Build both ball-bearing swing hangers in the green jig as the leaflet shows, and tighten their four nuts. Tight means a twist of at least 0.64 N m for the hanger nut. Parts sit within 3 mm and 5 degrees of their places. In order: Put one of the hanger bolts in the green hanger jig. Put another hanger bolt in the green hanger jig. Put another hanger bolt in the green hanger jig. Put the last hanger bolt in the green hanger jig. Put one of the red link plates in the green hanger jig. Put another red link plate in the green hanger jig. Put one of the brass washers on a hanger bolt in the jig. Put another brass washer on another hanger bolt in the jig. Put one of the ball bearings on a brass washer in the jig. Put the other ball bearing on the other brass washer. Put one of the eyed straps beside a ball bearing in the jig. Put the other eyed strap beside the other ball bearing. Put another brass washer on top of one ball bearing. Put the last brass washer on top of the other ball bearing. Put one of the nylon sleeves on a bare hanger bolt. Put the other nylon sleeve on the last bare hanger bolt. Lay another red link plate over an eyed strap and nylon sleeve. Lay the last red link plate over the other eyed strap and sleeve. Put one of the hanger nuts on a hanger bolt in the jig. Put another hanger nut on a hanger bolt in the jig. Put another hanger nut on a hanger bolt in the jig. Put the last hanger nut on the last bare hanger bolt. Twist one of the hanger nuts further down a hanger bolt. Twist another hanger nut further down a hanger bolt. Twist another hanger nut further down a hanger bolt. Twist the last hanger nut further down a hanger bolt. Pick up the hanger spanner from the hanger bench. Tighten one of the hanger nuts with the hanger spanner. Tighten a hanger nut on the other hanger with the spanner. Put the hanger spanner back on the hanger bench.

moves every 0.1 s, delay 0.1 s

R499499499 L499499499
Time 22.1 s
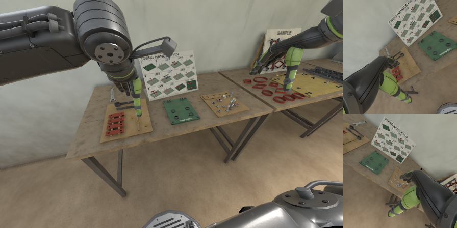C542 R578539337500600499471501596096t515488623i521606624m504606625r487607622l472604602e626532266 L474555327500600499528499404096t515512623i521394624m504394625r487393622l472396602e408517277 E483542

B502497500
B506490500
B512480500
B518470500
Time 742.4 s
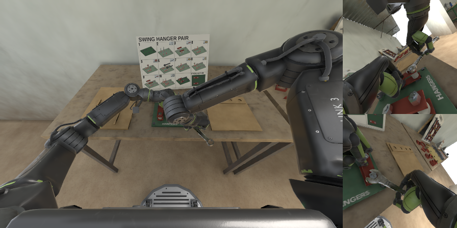C550 R526608320504600496582499557004t520532607i518558608m506545562r490543556l478542551e572527310 L510605348562578499422562500000t521456580i517449625m506456574r490460566l477461560e412591295 E500550

R501499493500505500500
R500499492500507500500t501524485 Li500501499
R500500492500506500500
R503500493499501500500
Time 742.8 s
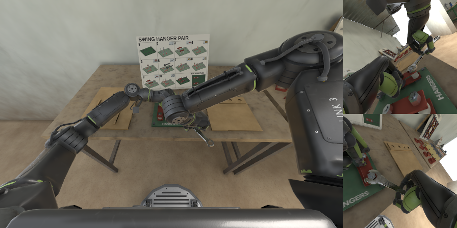C550 R525607319503600497586499550004t520533607i518558608m506545562r490543556l478542551e570528310 L510605348562578499422562500000t521456580i517449625m506456574r490460566l477461560e412591295 E500550

R505500494499496500500
R507500495499495500500
R507500495500496500500
R505500494500500500500
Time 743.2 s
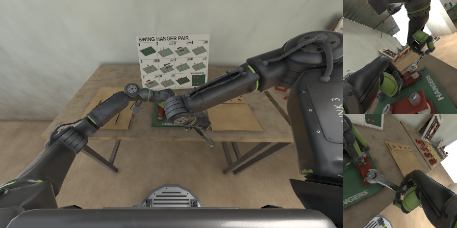C550 R526608319503600497583499556004t521532607i518558608m506545562r490543556l478542551e572528310 L510605348562578499422562500000t521456580i517449625m506456574r490460566l477461560e412591295 E500550

R503500492499504499500e496498500
R502500491499505499500e493495500 Li500501499
R502500492500504500500e494493499
R505499493500500500500e498490497 Li500501499
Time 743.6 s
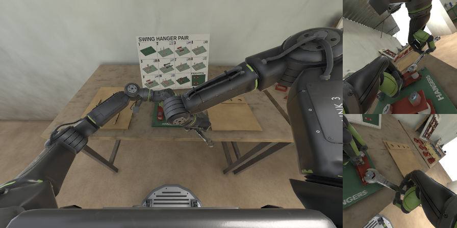C550 R526607318504600497586498551004t521532607i518558608m506545562r490543556l478542551e570526309 L510605348562578499422562500000t521456580i517449625m506456574r490460566l477461560e412591295 E500550

R508499494499496500500e503490496 Li500501499
R507499495499496500500e504494497 Li500501499
hold
hold
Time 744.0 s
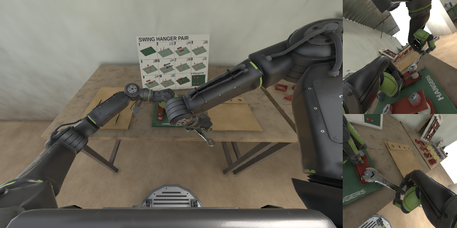C550 R527607318504600496584499555004t521532607i518558607m506545562r490543556l478542551e571523309 L510605348562578499422562500000t521456580i517449625m506456574r490460566l477461560e412591295 E500550

hold
R503500494500503500500 Li500502499
R501499492500506500500t499524485i505478484
R499499491499507500500
R500500491499505500500
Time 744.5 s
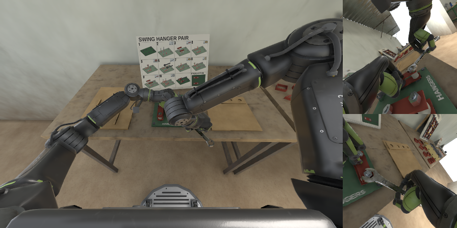C550 R527607317504600497586498550004t520533607i519558607m506545562r490543556l478542551e569523309 L510605348562578499422562500000t521456580i517449625m506456574r490460566l477461560e412591295 E500550

R504500494500498500500
R509499497499492500500
R512499499499489500500
R512499499500491500500
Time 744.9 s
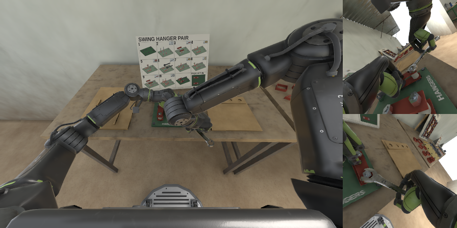C550 R528607317504600496584499555004t519533607i519558608m506545562r490543556l478542551e572523308 L510605348562578499422562500000t521456580i517449625m506456574r490460566l477461560e412591295 E500550

R504498498501499501500 Li500501499
R496499495500508500500
R493499493500511500500
R494499493500509500500
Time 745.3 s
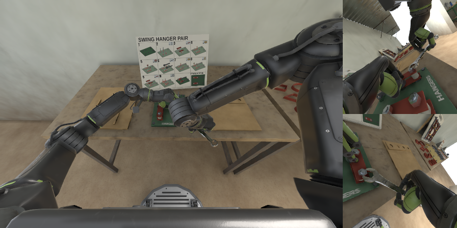C550 R528607316504600496586499551004t518533607i519558608m506545562r490543556l478542551e571523309 L509605348562578500422562500000t521456580i517450625m506456574r490460566l477461560e412591296 E500550

R501499498500500500500 Li500500499
R509499503500492500500
R512499505500489500500
R510499504500491500500
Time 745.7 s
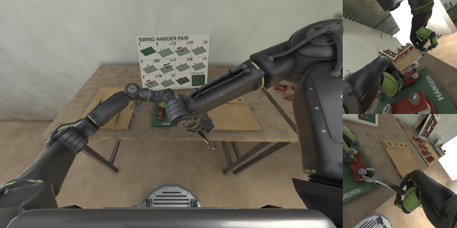C550 R530607316504600496584499555004t518533607i519558608m506545562r490543556l478542551e574523308 L510605348562578500422562500000t521456580i517450625m506456574r490460566l477461560e412591296 E500550

R503499499500499500500
R495499494500508500500
R492499492500511500500
R494499493500509500500e488499502
